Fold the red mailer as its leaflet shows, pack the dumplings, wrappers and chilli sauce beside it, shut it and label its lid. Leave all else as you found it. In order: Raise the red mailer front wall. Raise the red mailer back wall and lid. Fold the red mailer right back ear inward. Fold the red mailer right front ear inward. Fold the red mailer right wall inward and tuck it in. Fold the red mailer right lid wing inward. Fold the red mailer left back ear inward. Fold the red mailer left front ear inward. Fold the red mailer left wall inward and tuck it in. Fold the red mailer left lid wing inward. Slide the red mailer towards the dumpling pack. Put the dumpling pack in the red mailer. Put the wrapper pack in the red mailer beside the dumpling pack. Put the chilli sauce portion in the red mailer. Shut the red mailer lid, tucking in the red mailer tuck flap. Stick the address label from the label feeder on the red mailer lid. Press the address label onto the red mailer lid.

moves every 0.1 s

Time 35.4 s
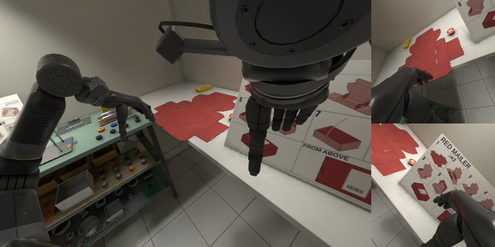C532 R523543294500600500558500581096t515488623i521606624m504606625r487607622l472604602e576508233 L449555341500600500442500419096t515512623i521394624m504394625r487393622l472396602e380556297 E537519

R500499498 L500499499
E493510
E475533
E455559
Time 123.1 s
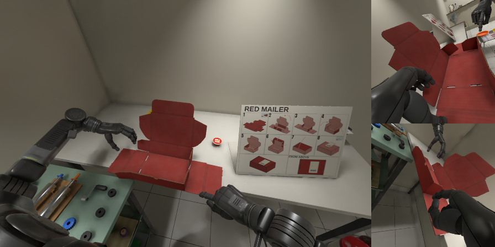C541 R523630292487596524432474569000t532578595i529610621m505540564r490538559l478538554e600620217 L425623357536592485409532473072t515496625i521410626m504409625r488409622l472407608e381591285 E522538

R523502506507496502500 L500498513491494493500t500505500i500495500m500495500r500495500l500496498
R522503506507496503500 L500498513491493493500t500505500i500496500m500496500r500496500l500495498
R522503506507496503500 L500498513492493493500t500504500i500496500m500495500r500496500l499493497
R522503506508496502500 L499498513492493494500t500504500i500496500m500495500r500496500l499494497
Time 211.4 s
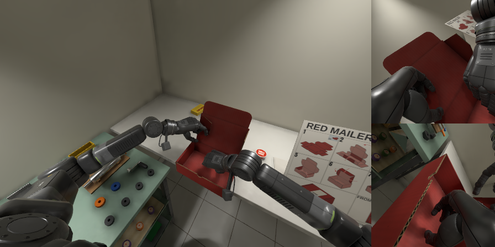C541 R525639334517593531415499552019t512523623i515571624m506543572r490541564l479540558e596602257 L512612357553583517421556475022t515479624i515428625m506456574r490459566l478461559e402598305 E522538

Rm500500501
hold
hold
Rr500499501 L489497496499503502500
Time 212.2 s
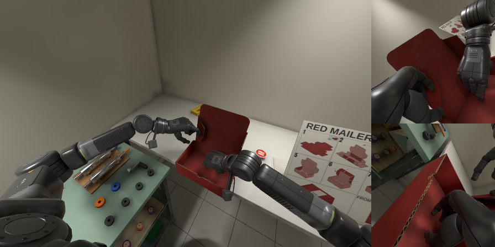C541 R525639334517593531415499552019t512523623i515571624m506543573r490540565l479540558e596602257 L501611354550586511416551483025t515479624i514422626m506456574r490459566l478461559e394590303 E522538

L459500489500509509500i500502500
L471486487500500506500i501504500
L488470486500490502500i501505500
L502458486499483500500
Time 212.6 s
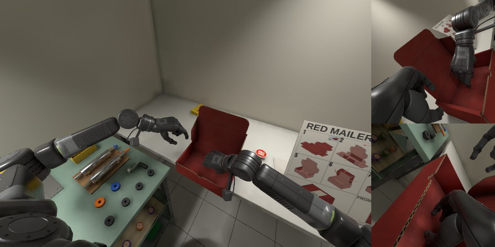C541 R525639334517593531415499552019t512523623i515571624m506543573r490540565l479540558e597602257 L489606349543590511412544483023t515479624i515426626m506456574r490459566l478461559e385581298 E522538

L509456488499480499500
L514455491499480499500
L519456495498480499500
L527457504496480501500
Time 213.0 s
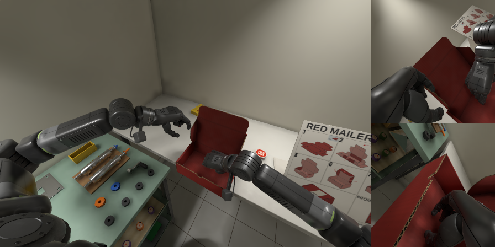C541 R525639334517593531415499552019t512523623i515571624m506543573r490540565l479540558e596602258 L493589345539590520419544461022t515479624i515427626m506456574r490459566l478461559e384574300 E522538

L536459511495480504500
L543460517494481506500
L545462519494481508500
L544466521493482508500
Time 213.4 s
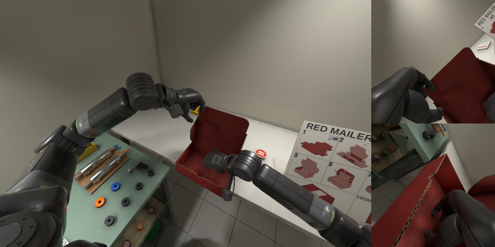C541 R525639334517593531415499552019t512523623i515571624m506543573r490540565l479540558e596602257 L507574351528593522430536439022t515479624i515427626m506456574r490459566l478461559e409578320 E522538

L542472521493482508500i500502499
L535488524493482508500t501499500
L527502525494483507500
L515508518496488504500t500499500
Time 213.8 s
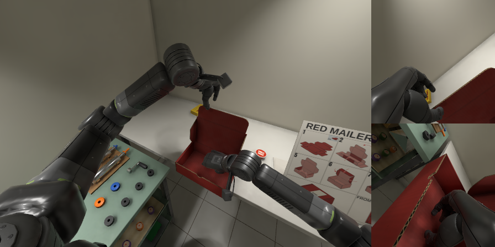C541 R525639334517594531415499552019t512523623i515571624m506543573r490540565l479540558e596602258 L520568359514597518444523421021t515478624i515429625m506456574r490459566l478461559e433569330 E522538

Lt500499500
hold
hold
hold
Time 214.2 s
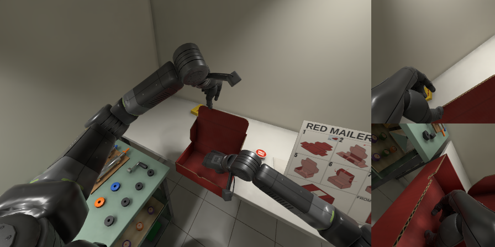C541 R525639334517593531415499552019t512523623i515571624m506543573r490540565l479540558e596602257 L521569361512598518447521418020t515478624i515429625m506456574r490459566l478461559e436569330 E522538

hold
L498507498499500501500t500498500i500501500e494502499
L495514495t500496499i500503500e491504498
L495519494498500502500t501488497i501511498m500500498r500500498l501500499
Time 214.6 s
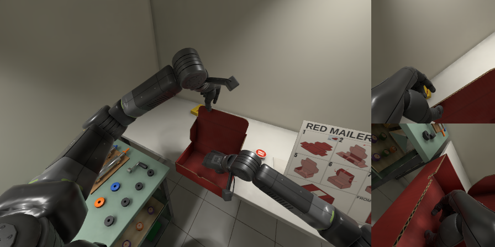C541 R525639334517594531415499552019t512523623i515571624m506543573r490540565l479540558e596602257 L520572360511598517447520417016t515475624i515431625m506456574r490459566l478461559e434570330 E522538

L498518496498500501500t500497500i500503500m500500501r500501500l501500500
L500513499498500501500t500496500i500504500m499500500
Lt500489497i501511497m500500498r500500498l500500498
Lt499500500i500501500m500500501r499500500l500500501
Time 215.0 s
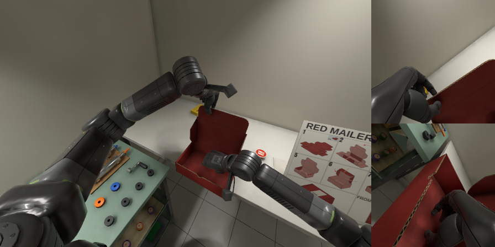C541 R525639334517594531415499552019t512523623i515571624m506543573r490540565l479540558e596602257 L520577359510598515447518417000t516464622i516442623m506457572r490460564l479461558e433572329 E522538

Lt499504502
Lt499503502i499497502m500500502
Lt500498501r500500501
Lt501495500i500503500
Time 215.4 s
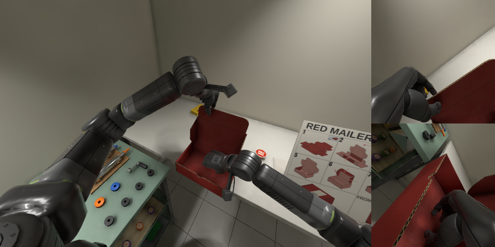C541 R525639334517594531415499552019t512523623i515571624m506543573r490540565l479540558e596602257 L520577359509598515447518417005t515467624i516438625m506457575r490460566l479461560e433572329 E522538

Lt500495500i500504500
Lt500495500
Lt500496500i500504500
Lt500495500i500504500
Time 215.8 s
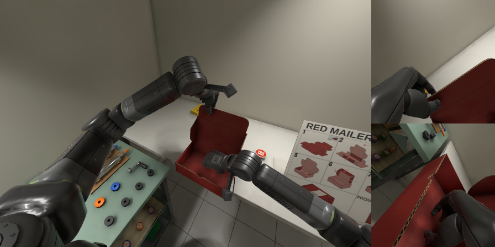C541 R525639334517594531415499552019t512523623i515571624m506543573r490540565l479540558e596602257 L520577359509598515447518417000t515463625i516443625m506457575r490460566l479461560e433572329 E522538

Lt500495500i500504500
Lt500495500i500504500
L500500500501500500500t500498499
L498501497506500496500t501490496i502509496m500500498r500499498l500500499
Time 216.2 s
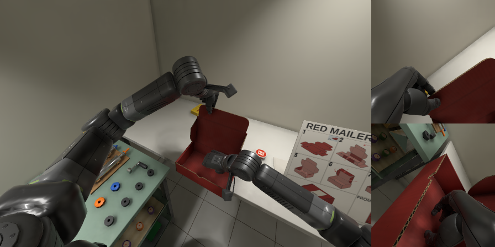C541 R525639334517594531415499552019t512523623i515571624m506543573r490540565l479540558e596602257 L520577359510598516447519417000t515460625i516445626m506457574r490460566l479461560e433572329 E522538

L496503494512500492500t502480492i503518492m500500497r500500497l500500497
L495504492516500490500t503474488i504523488m500500497r500500497l501500497
L495504492517500489500m500500497r500500497
L495505492517500489500i505524488m500500497r500500497l501499497
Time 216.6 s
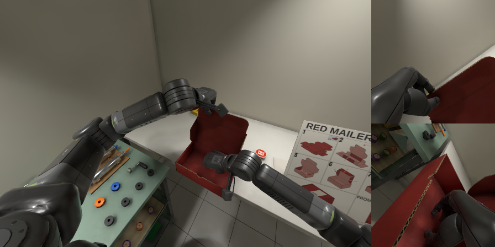C541 R525639334517593531415499552019t512523623i515571624m506543573r490540565l479540558e596602258 L518577357523591536451542424000t515457624i517445625m506456570r490460563l479461557e425578326 E522538

L496506492517500489500t503478490m500500497r500500497
L496507493517500489500m500500497r500500497l500500498
L497508496517500489500m500500497r500499497l500500498
L502512504517500489500e485523484
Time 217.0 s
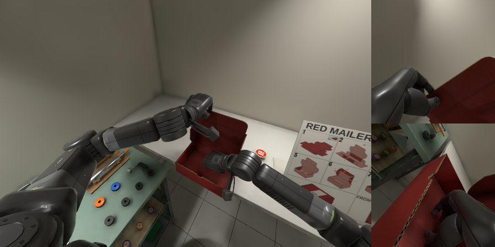C540 R525639334517593531415499552019t512524623i515571624m506543573r490540565l479540558e596602258 L517578355535576555459565436000t515457623i516444625m506456567r490460559l479460553e417586321 E522538

L507516511517500489500m500500497r500499498l500499498
L507521511517500490500
L503524505516500490500
L499528499517500490500t503480491m500499498r500499499l500499499
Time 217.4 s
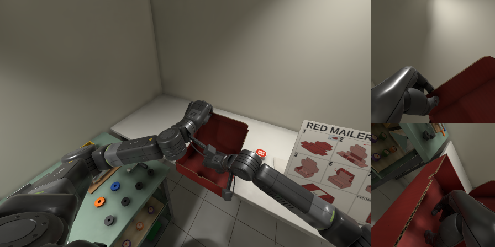C541 R525639334517593531415499552019t512524623i515571624m506543573r490540565l479540558e596602258 L519582358545555570470583453000t515455623i516443626m506456564r490459557l478459552e414596314 E522538

L497530496517500489500
L498531497516499489500e495534468
L500531500516499490500r499499499
L503532505516499490500
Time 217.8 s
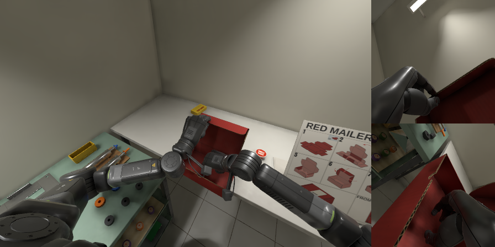C541 R525639334517593531415499552019t512524623i515571624m506543573r490540565l479540558e596602258 L518591357551531580484595474000t515457624i516444625m506455563r490458556l478458551e411609302 E522538

L505533507515500491500
L505525506510501494500
hold
hold
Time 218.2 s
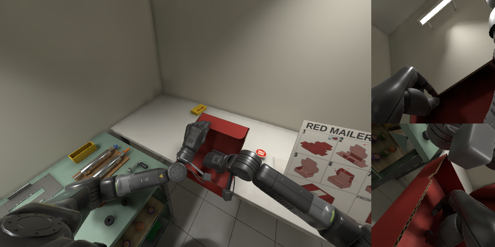C541 R525639334517593531415499552019t512524623i515571624m506543573r490540565l479540558e596602258 L519596358553515583492599487000t515457624i516444625m507455563r490458556l478458551e414615297 E522538

hold
hold
hold
hold
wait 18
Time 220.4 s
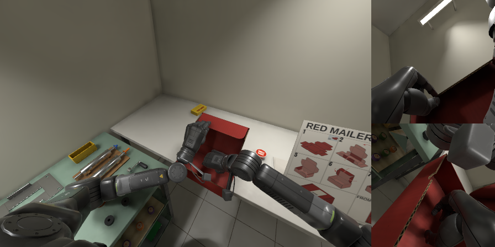C541 R525639334517593531415499552019t512524623i515571624m506543573r490540565l479540558e596602258 L519596358553515583492599487000t515457624i516443625m507455563r490458556l478458551e414615297 E522538

L500504500495499503500t501489496i503514495
L499500498493499504500t500499500i500501500
L498496497492500505500t500501500i500499500
L498494497492500505500t500499500i499501500
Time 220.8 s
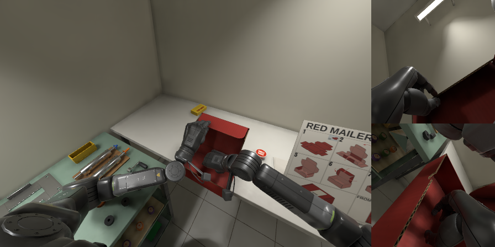C541 R525639334517593531415499552019t512524623i515571624m506543573r490540565l479540558e596602258 L518594356552523582488597480000t515459624i516440626m507455563r490458556l478458551e413614297 E522538

L498491497493500505500t500500499i500501499
L498491497493500505500i500503499
L498490497494500504500t500506500i500497499m500500501r500500501
L498490497494500504500i500498499m500500502r500501502l500501501
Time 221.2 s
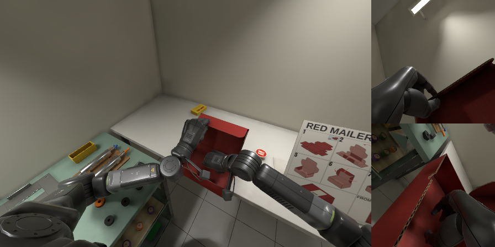C541 R525639334517593531415499552019t512524623i515571624m506543573r490540565l479540558e596602258 L517591354551533580482594472000t515462624i516439625m507455563r490458557l478458551e411611299 E522538

L498490498495500504500t500510500i499492499r501503503l500500503
L499490498495500504500t500505500i499496499m500503505r500501506l500501503
L499490498495500503500t500509500i500492500m500501504r500501505
L500490498495500503500i500496501m500500504l501503504
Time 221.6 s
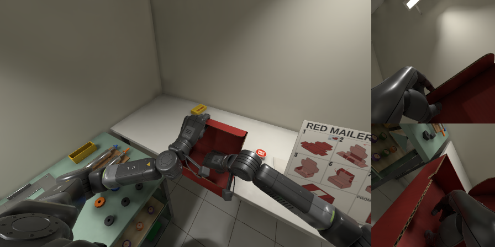C541 R525639334517593531415499552019t512524623i515571624m506543573r490540565l479540558e596602258 L516588353549541577478591466012t515471624i515431625m507457568r490460563l478460555e409608301 E522538

L499489498495500503500t500510501i500493501m500500504r500500502l501502503
L499489498494500503500t500505500i500497500m500500503r500500502l501501503
L497489495492500505500t500508500i500493500m500500502r500500502
L495488492489500507500t500502500i500499500m500500503r500500502l500500502
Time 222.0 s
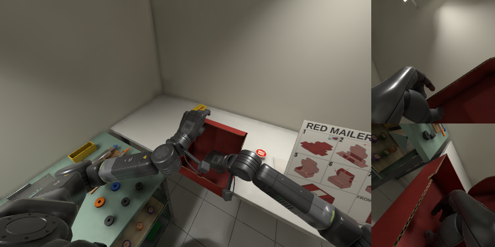C541 R525639334517593531415499552019t512524623i515571624m506543573r490540565l479540558e596602258 L515584352547548574474588459022t515478624i515426625m507457571r490460565l479461558e409604305 E522538

L493488488487500508500t500506500i500495500
L493489487487500508500t500507500i500495500
L496493491491500506500t500506500i500496500
hold
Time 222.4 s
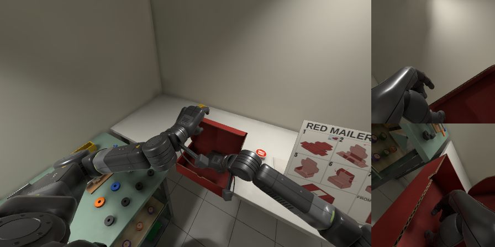C541 R525639334517593531415499552019t512524623i515571624m506543573r490540565l479540558e596602258 L512581347541564565466577446033t515486624i515420625m507457574r490460566l478462559e410598310 E522538

L500500500
hold
hold
R504509507500500499500
